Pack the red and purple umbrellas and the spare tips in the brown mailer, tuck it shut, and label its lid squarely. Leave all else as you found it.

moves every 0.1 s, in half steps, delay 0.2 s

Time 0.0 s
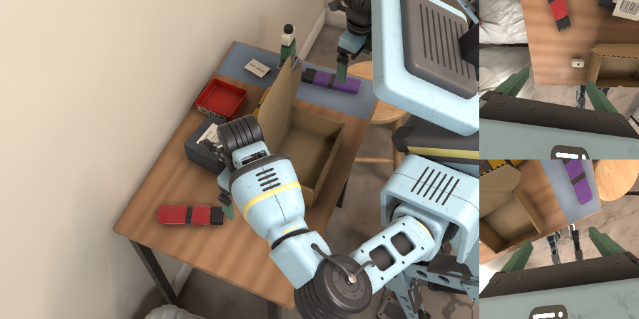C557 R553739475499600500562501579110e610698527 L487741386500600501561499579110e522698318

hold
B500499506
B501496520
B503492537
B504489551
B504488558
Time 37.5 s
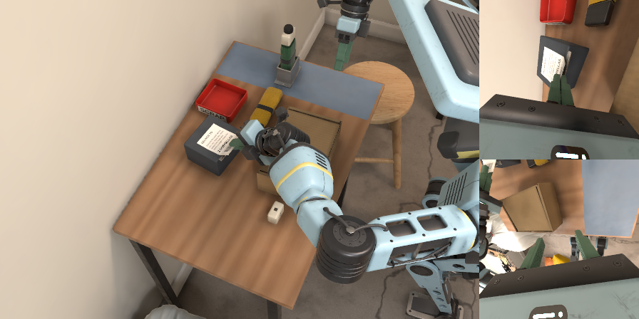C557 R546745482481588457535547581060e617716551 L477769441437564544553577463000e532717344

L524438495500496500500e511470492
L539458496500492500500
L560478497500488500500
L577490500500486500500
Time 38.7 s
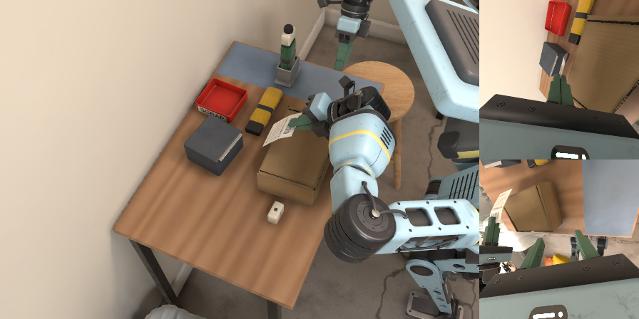C557 R546745482481588457535547581060e617715551 L516749438430564531558577475000e537701348

L500502500500500500500
hold
hold
L510524500500502500500
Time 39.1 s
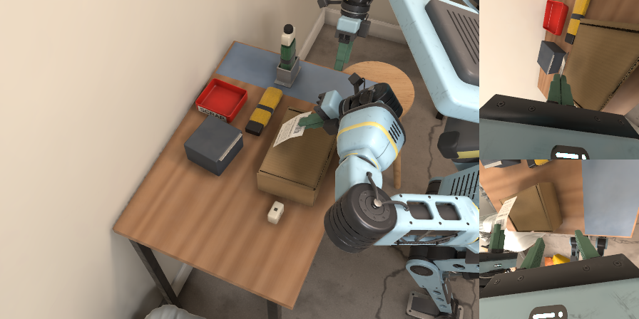C557 R546745482481588457535547581060e617715551 L520749438429564529559577476000e537699350

L519548498e486524508
L525552494500502500500
L526544491
L523540490
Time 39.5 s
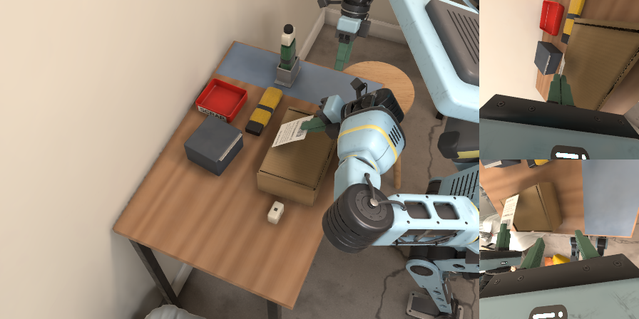C557 R546745482481588457535547581060e617716551 L522754438429564530559577475000e535701351

L518542491
L511538494
L506532498
L504520499
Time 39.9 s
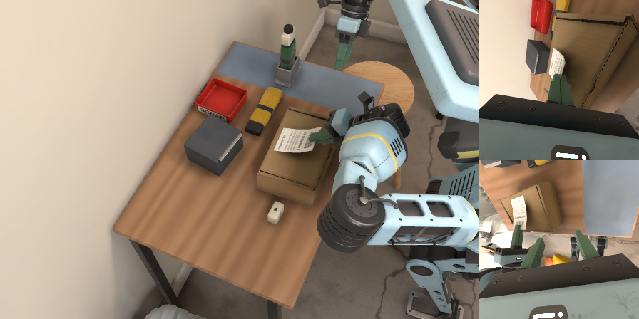C557 R546745482481588457535547581060e617716551 L527764436430564530559577475000e534705354

L503512500500500500513e495512504
hold
L500502500
L500500500
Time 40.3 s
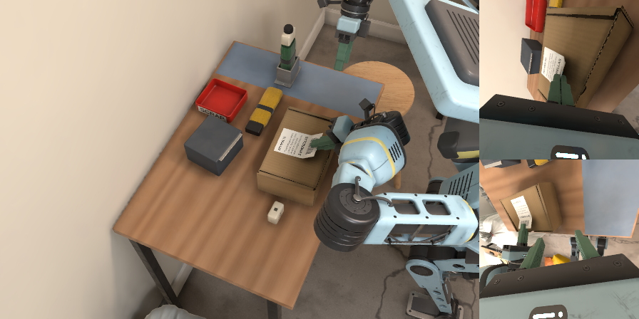C557 R546745482481588457535547581060e617716551 L528769436429564530559577475001e532708355

L503498498499500498500
L518482491494500489500
L532468486490500477500
L520466493487500470500
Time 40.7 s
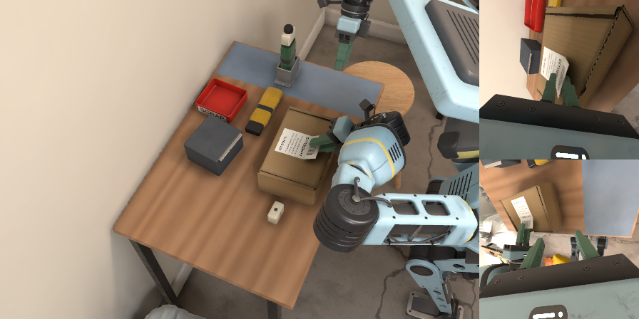C557 R546745482481588457535547581060e617716551 L528769436430565530560576475013e532708355

L491474504486502468487
L451490522490518477500e501514474
L420508533496534491500e493536470
L411532534499540498500e489546476
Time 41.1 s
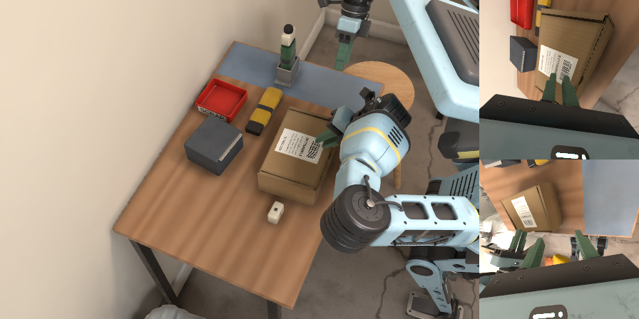C557 R547745482481588457535547581060e617716551 L531762434444580524573561468009e535702351

L421546532500538500500e488548484
L450544520501524502500e491536494
L476532508
L494522502501502502500
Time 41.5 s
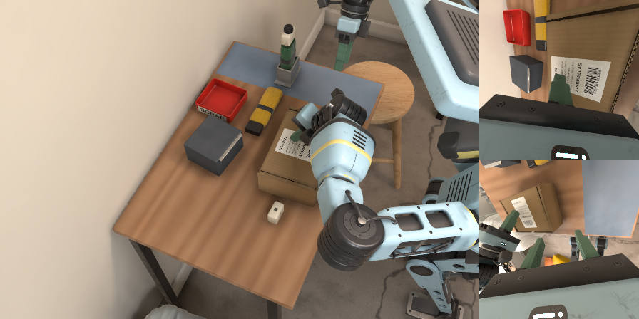C557 R546745482481588457535547581060e617716551 L514768442456582536564557448000e533711346

L500516500
hold
hold
L503494500
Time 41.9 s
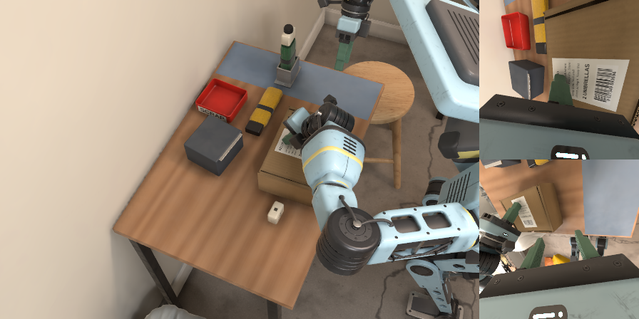C557 R547745482481588457535547581060e617715551 L511771443456581538561558447000e533713346

L510476497
L533478488
L553494478e507496482
L541520482e500510487
